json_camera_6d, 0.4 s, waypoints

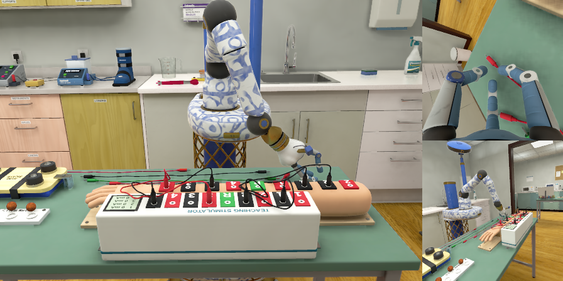R 326 105 1034, 73 62 27, -68 70 22, 24, tips 0 -19 147, 18 9 147, -17 10 147. Base. Camera 1297, -2 -94 -34
{"arm": {"position": [0.326, 0.105, 1.034], "rotation": [0.058, 0.344, -0.937, -0.677, 0.703, 0.216], "gripper": 0.024, "thumb": [0.000, -0.019, 0.147], "index": [0.018, 0.009, 0.147], "middle": [-0.017, 0.010, 0.147]}, "base": [0.000, 0.000, 0.000]}

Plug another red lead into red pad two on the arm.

{"arm": {"position": [0.329, 0.112, 1.037], "rotation": [0.056, 0.342, -0.938, -0.677, 0.704, 0.216], "gripper": 0.023, "thumb": [0.000, -0.019, 0.147], "index": [0.018, 0.009, 0.147], "middle": [-0.017, 0.010, 0.147]}, "base": [0.000, 0.000, 0.000]}
